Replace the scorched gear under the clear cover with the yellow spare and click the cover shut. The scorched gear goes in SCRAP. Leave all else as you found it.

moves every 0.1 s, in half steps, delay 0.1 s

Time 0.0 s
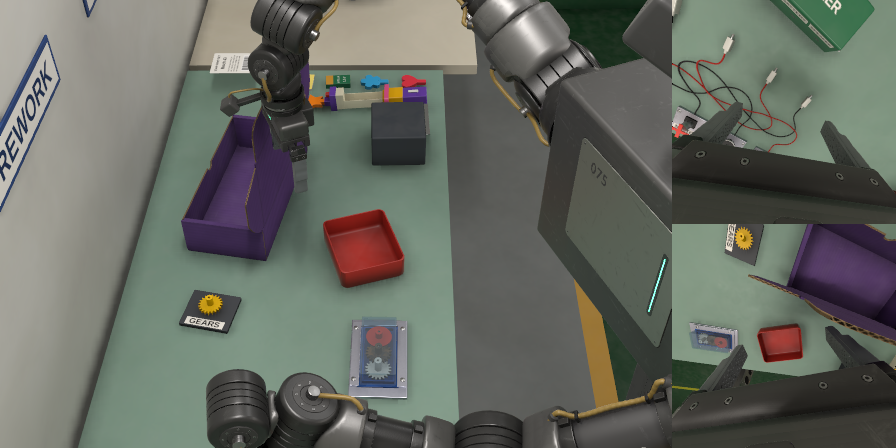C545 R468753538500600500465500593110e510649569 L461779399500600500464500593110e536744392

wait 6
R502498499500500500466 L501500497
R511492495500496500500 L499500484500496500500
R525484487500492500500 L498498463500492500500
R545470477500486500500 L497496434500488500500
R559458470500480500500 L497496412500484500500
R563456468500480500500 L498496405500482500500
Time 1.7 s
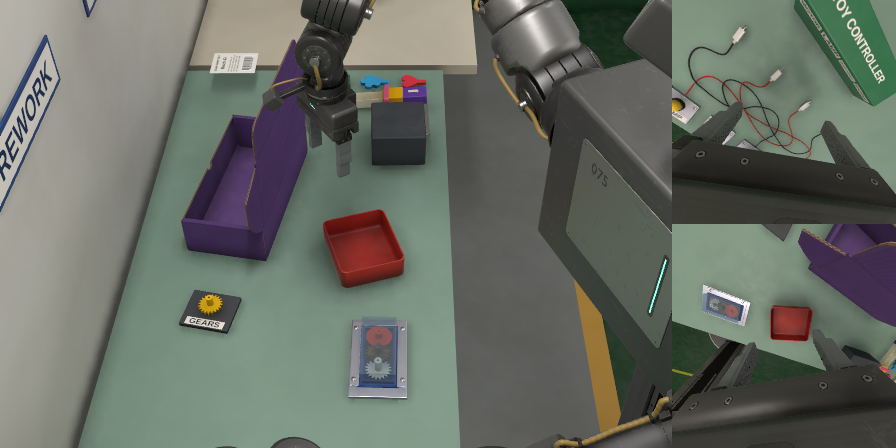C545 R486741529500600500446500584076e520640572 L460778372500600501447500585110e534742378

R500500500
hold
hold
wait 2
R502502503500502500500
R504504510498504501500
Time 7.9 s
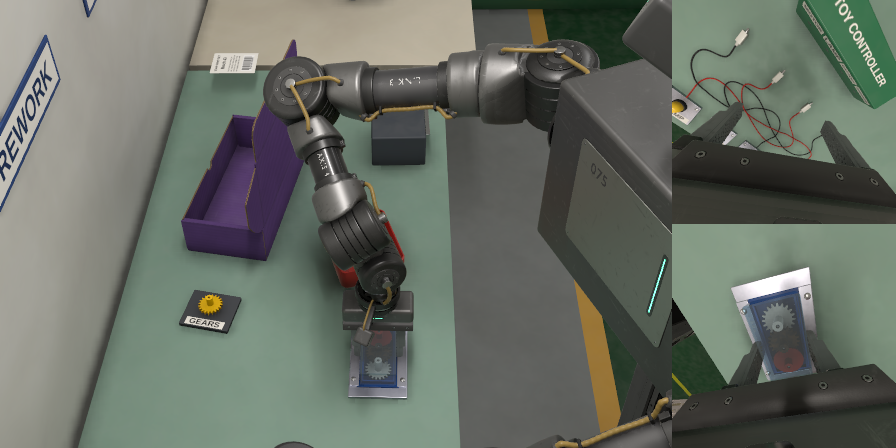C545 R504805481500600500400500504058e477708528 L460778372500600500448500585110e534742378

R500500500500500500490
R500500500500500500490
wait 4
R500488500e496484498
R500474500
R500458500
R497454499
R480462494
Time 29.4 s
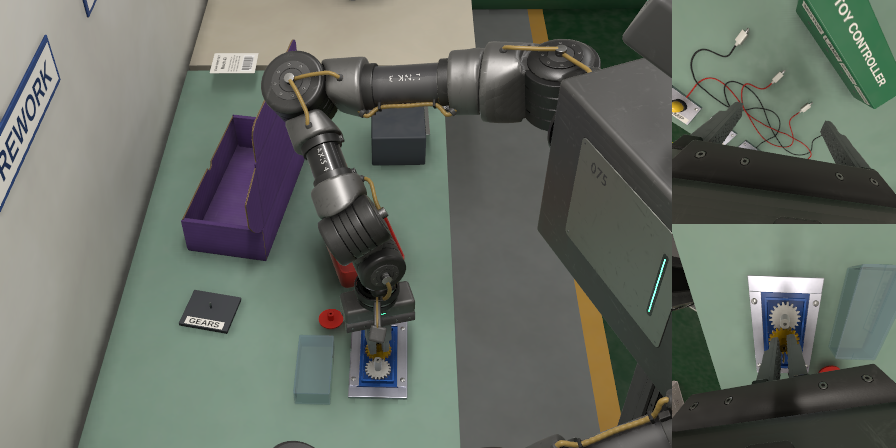C545 R504803481500600500401500484011e477706528 L460778372500600500448500585110e534742378

R500500500500538500500e499496498
R500500500500538500500
R500500500501536502500
R500502500501536502500
R500502500500534500500
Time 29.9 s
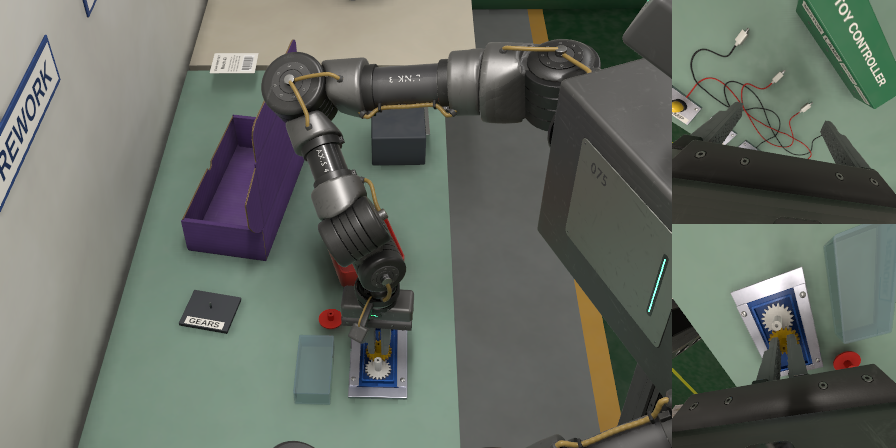C545 R504804481500600500402500519011e477706527 L460778372500600500448500585110e534742378

R500504500500522500500
R500504500
hold
hold
R500502500500500500516
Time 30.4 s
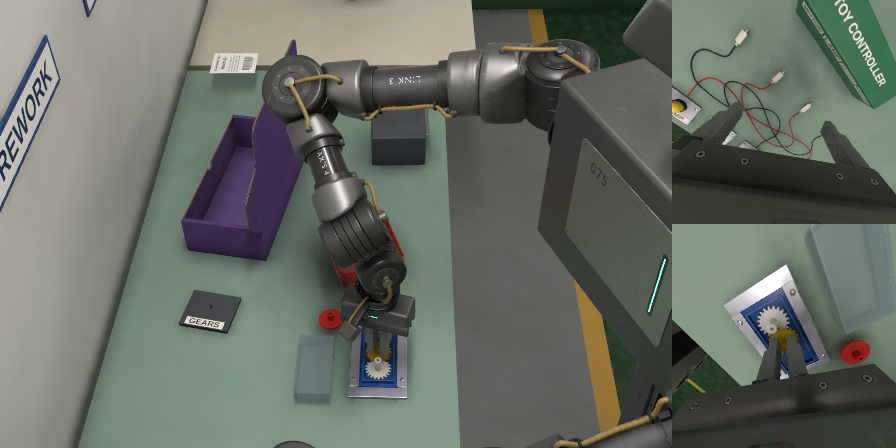C545 R504804481500600500405500532011e477707527 L460778372500600500448500585110e534742378

hold
hold
hold
R502496499
R502482499
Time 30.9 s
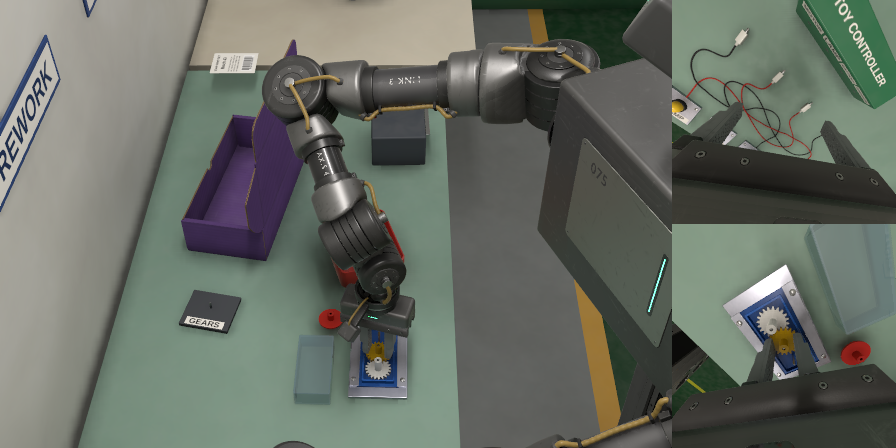C545 R503805481500600500405500532027e477707527 L460778372500600500448500585110e534742378

R499466503
R485466514500494500500
R468474529500486500500
R451484547500480500500
R441490560500478500500e523472580
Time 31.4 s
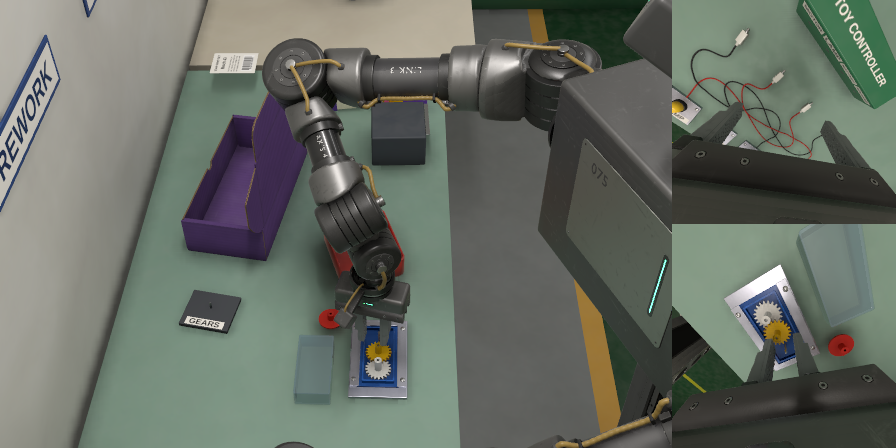C545 R499798485500600500403500525027e478700537 L460778372500600500448500585110e534742378

R440492558500478500500
R446494550500480500500
R457500541500484500500
R468504532500486500500
R481508519
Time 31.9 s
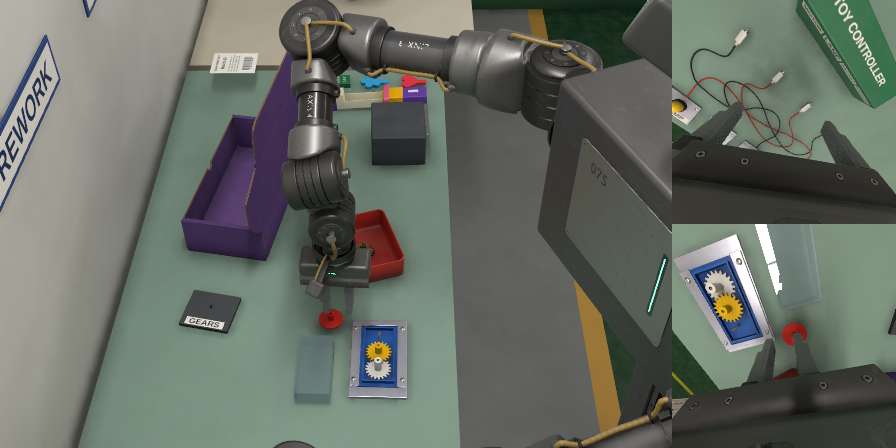C545 R485797498500600500400500507027e484697552 L460778372500600500448500585110e534742378

R491512508500496500500
hold
hold
R502500499
hold
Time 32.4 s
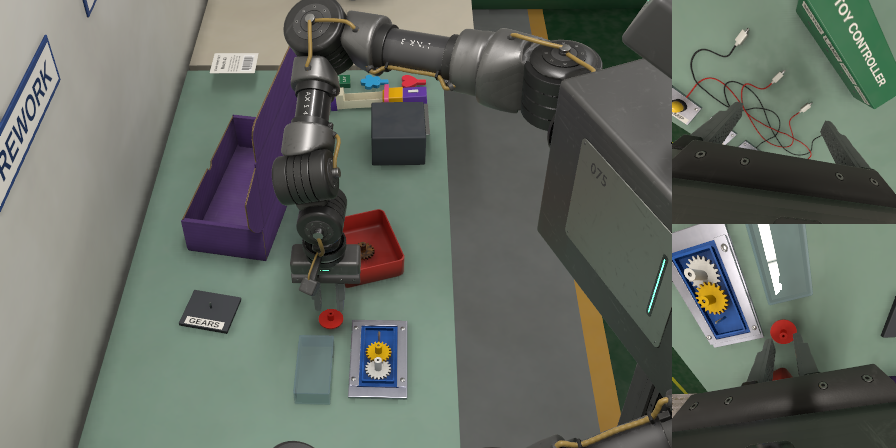C545 R483798500500600500400500504027e485698552 L460778372500600500448500585110e534742378

hold
hold
R500518500
R500534500
R500536500
R500528500
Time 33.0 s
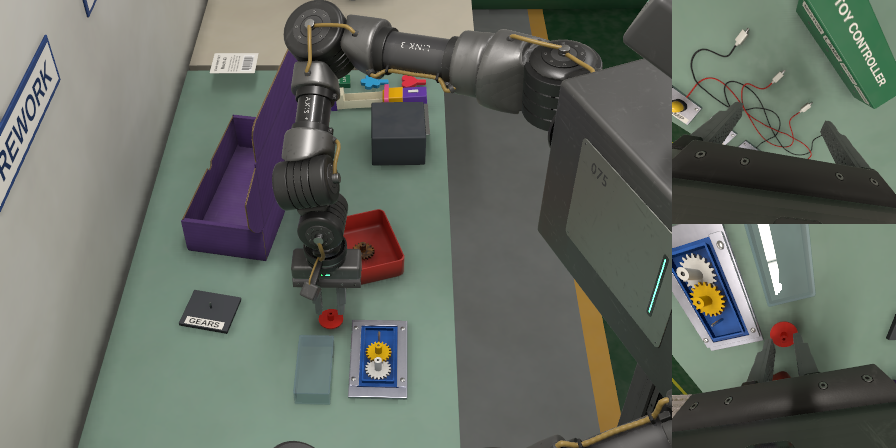C545 R483803500500600500400500504027e484701551 L460778372500600500448500585110e534742378

R500516500
hold
hold
R501498502500500500474
hold
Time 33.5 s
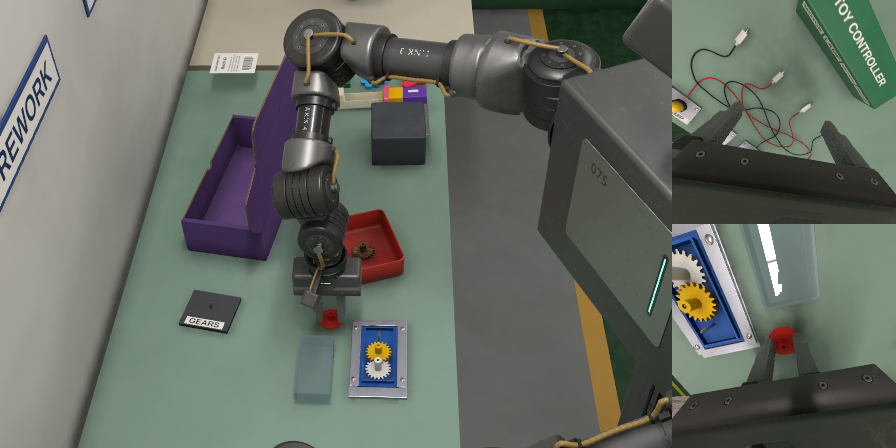C545 R483806500500600500400500504027e484703551 L460778372500600500448500585110e534742378

hold
hold
hold
hold
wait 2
R502480499
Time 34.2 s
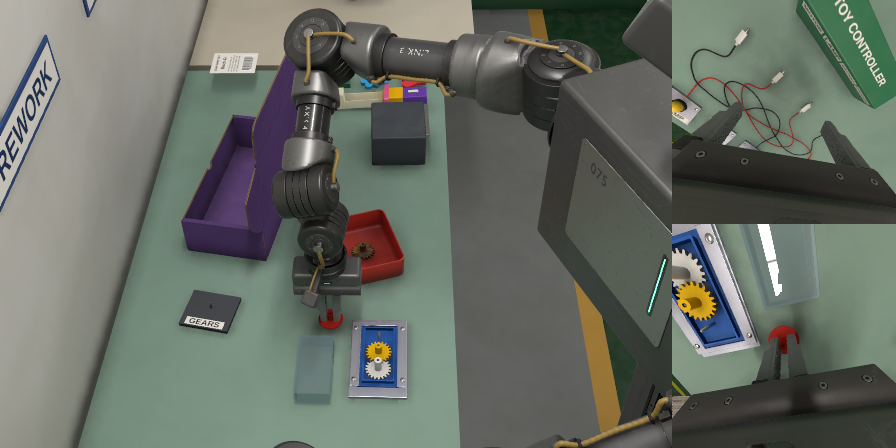C545 R483806500500600500400500504011e484703551 L460778372500600500448500585110e534742378

R505462497500502500500
R520456487500510500500e494470494
R541460475500516500500
R558464464500522500500
R566470462500526500500
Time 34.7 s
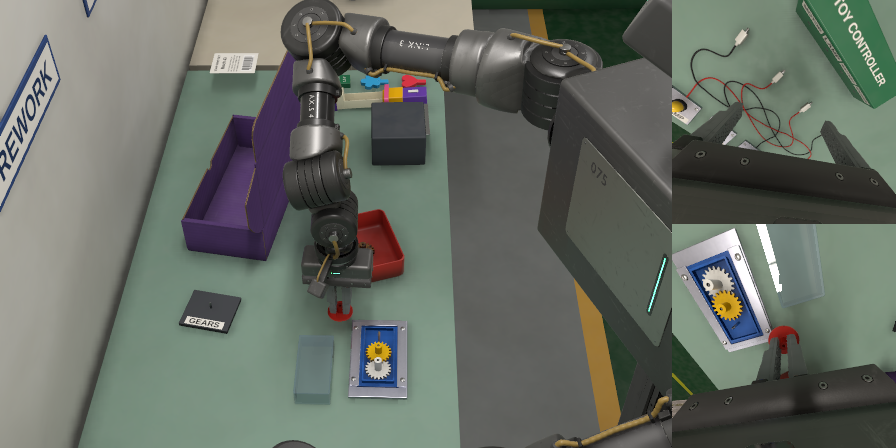C545 R491796496500600500401500515011e483697548 L460778372500600500448500585110e534742378

R562476464500524500500
R555484468500520500500
R540498477502514499500
R527508486501510497500
R513514494
